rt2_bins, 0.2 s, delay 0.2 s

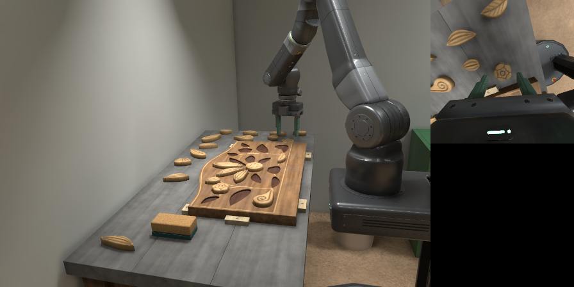R 325 -363 852, 0 0 -100, -94 33 0, 63. Base. Camera 213 954 1259, 29 -90 -32, -96 -28 -7

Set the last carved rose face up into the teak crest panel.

0 128 128 118 128 128 128 108 128 128 128
